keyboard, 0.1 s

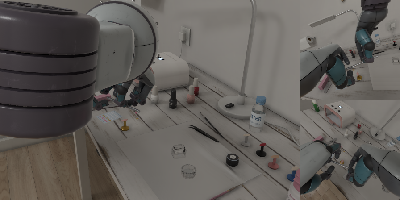R -66 416 792, -39 92 -8, 65 34 68, 0, tips 24 46 133, 28 66 136, 9 56 79. L -114 419 841, 43 90 9, -62 37 -69, 13, tips 24 -35 133, 26 -82 135, 8 -54 93. Camera 524, 0 44 90, 100 -1 0

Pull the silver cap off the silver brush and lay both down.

L> x1 thumb 0 -2 0 index 0 3 0
